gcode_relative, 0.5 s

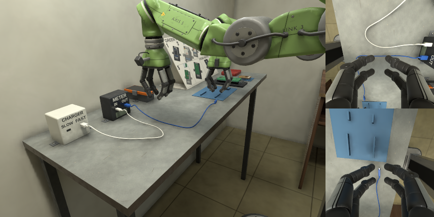R 379 -169 63, 1 0 -100, -99 -11 -1, 20, tips 18 -18 147, 18 18 146, -18 18 146, -18 -18 147. L 471 149 121, 0 0 -100, 100 -2 0, 23, tips 19 20 147, 18 -20 147, -18 -20 146, -18 20 146. Base. Camera 60 685 343, 55 -74 -38, -82 -57 -5

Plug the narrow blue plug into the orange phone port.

T1 G91 G1 X1.8 Y-0.3 Z-37.1 A-3.3 B0.1 C0.0 S12.8
T1 M100 (thumb) 0.0 5.0 0.0
T1 M100 (index) 0.0 -3.9 -0.1
T1 M100 (middle) 0.0 -3.9 0.0
T1 M100 (ring) 0.0 5.9 0.0
T2 G91 G1 X0.0 Y0.0 Z0.0 A0.0 B0.0 C0.0 S23.4
